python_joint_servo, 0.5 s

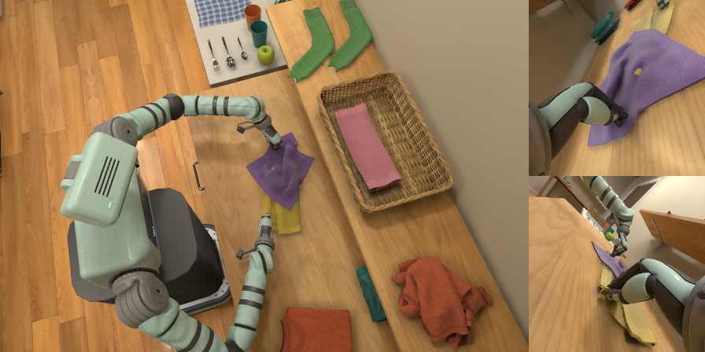R joints 34 48 -54 110 65 -25 -4, 426 -44 822, 20 40 -89, 40 80 45, 0, tips 13 33 105, 19 45 107, 8 45 106. L joints 35 44 -25 83 95 -70 -19, 541 231 812, 4 -7 -100, -57 82 -8, 0, tips 12 -48 100, 18 -37 104, 4 -32 102. Torso joints 248. Base. Camera 358 -400 2130, 8 37 -93, 96 -29 -4
right.servo_j([0.594, 0.836, -0.944, 1.920, 1.132, -0.440, -0.069])
right.gripper.move(0.000)
right.move_thumb(0.013, 0.033, 0.105)
right.move_index(0.019, 0.045, 0.107)
right.move_middle(0.008, 0.045, 0.106)
left.servo_j([0.612, 0.765, -0.431, 1.447, 1.650, -1.219, -0.339])
left.gripper.move(0.000)
left.move_thumb(0.012, -0.048, 0.100)
left.move_index(0.018, -0.037, 0.104)
left.move_middle(0.004, -0.032, 0.102)
torso.move(0.248)
base.move(0.000, 0.000, 0.000)

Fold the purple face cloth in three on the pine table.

right.servo_j([0.626, 0.752, -0.898, 1.908, 1.075, -0.668, 0.112])
right.move_thumb(0.016, 0.063, 0.091)
right.move_index(0.015, 0.023, 0.097)
right.move_middle(0.005, 0.033, 0.101)
left.servo_j([0.608, 0.771, -0.432, 1.454, 1.646, -1.223, -0.335])
left.move_thumb(0.015, -0.061, 0.093)
left.move_index(0.015, -0.024, 0.097)
left.move_middle(0.004, -0.029, 0.100)
